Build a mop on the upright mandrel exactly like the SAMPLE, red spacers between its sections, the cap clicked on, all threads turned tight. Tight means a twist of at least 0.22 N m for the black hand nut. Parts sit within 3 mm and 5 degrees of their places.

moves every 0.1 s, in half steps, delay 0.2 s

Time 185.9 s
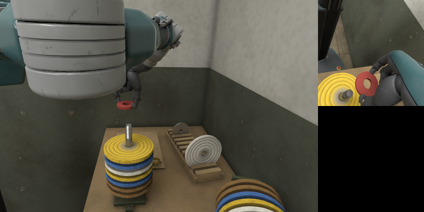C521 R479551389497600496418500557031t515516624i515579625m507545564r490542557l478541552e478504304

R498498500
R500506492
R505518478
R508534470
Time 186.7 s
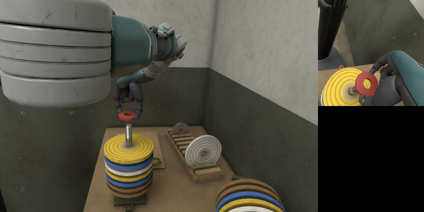C521 R481559384497600496418500557031t515516624i515579625m507545564r490542557l478541552e475505300

R496520508
R498520504e502498500
R498522500498500502500
R498524502494500504500
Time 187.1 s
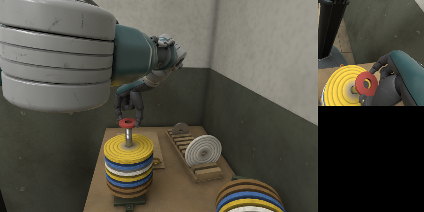C521 R481564384497600496418500557031t515516624i515579625m507545564r490542557l478541552e476506301

R500532504485500509500
R502538506479500513500
R502544508475500517500
R500544506475500517500
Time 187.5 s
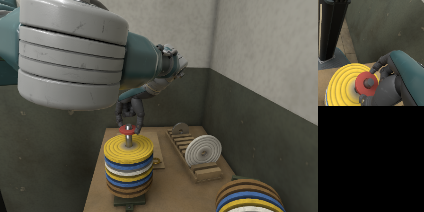C521 R482570384493599489418500557031t515516624i515579625m507545564r490542557l478541552e478507303

R500536504479500513500
R500528504485500509500
R498518502492500506500
R498512502496500504500
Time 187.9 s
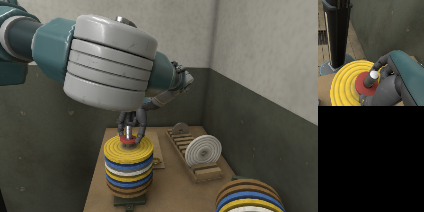C521 R482578385482595474418500557031t516516624i515579625m507545564r490542557l478541552e485511313

hold
R498500502498500500500
hold
hold
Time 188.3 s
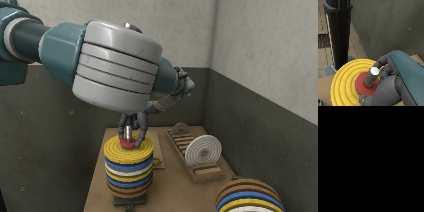C521 R482580385480594471418500557031t516516624i515579625m507545564r490542557l478541552e486513315

hold
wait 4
R498496500t500503500i500497500
Rt499500500i500499500
R498496502t500499500i500501500
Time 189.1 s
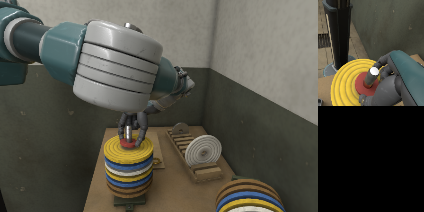C521 R482580385480593471418500557031t516516625i515579625m507545564r490542557l478541552e487513315

R500496502t500498500i500502500
R502488506t500497500i500502500
R503480510t500496500m500500502r500499502l500499501e506486506
R511468523t500497500m500499505r500498503l501498503e511488517
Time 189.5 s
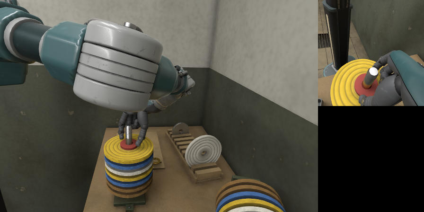C521 R482579385480593471418500557033t515515625i515581625m507545564r490542557l478541552e487512315

R516462529m500499507r500499506l501498503e513490521
R513472523m500500506l500499505e509492515
R503488510m500500504r500499503e504498506
Rm500500503r500500502
